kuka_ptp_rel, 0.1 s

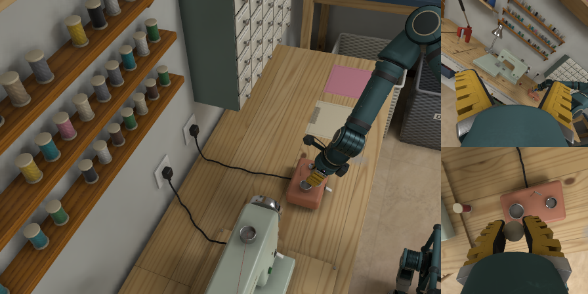R joints -25 -51 -104 133 58 -44 98, 21 -591 150, -3 -38 -92, -100 9 -1, 27. L joints 7 7 1 131 79 68 65, 432 68 506, 21 -98 -7, -88 -22 41, 87. Torso joints 193. Camera 839 -479 1172, -60 -31 -74, -39 92 -7

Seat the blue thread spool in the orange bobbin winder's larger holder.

R: PTP_REL {A1 -1.22, A2 -0.91, A3 -1.18, A4 -1.96, A5 -0.02, A6 0.35, A7 -1.00}
R: GRIP(21.1)
